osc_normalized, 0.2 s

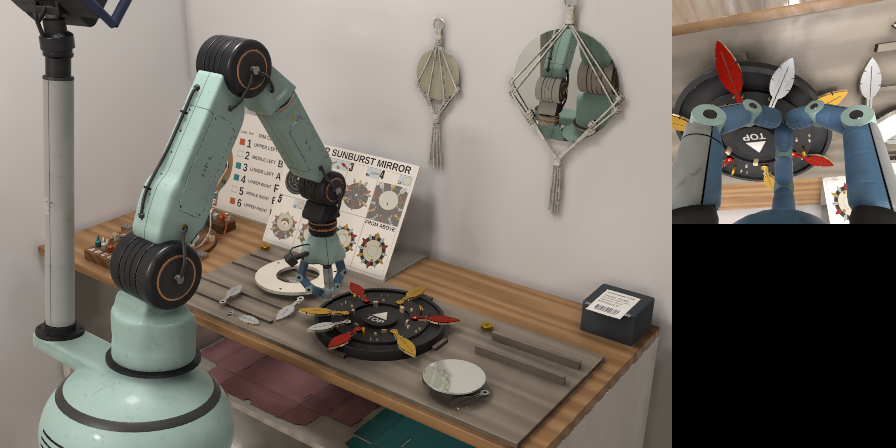R 382 -26 110, 0 0 -100, 61 79 0, 5, tips 0 -12 132, 9 6 132, -9 5 131. Base. Camera -856 -1093 950, 71 59 -38, 63 -77 -2

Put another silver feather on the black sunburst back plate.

[0.000, 0.000, 0.000, 0.000, 0.000, 0.000, 0.90, 0.000, 0.000, 0.000, 0.000, 0.000, 0.000, 0.000, 0.000, 0.000, 0.000, -0.011, 0.000]
